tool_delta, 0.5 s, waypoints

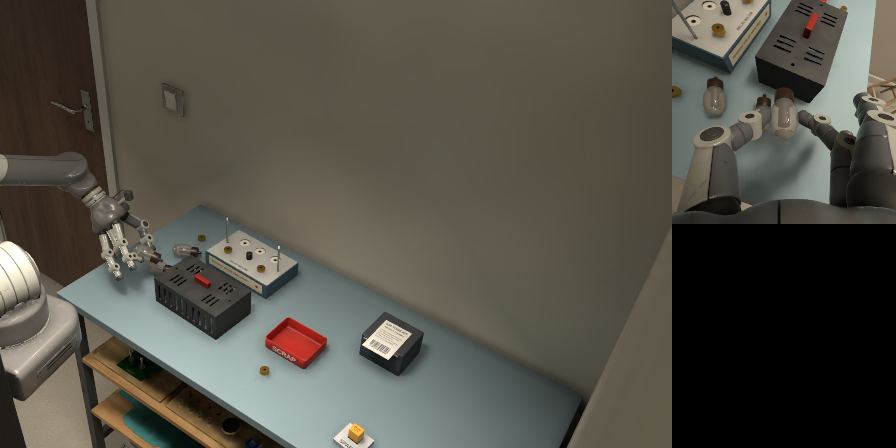R -416 1174 1450, 68 68 -26, -28 -9 -96, 34, tips 0 -30 175, 30 98 175, 0 27 177, -30 96 176. Base. Camera 1272, 5 58 81, 100 -9 0

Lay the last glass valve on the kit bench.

R422527523493526491485t500518494i500500500m500473490r500500500 B500500500
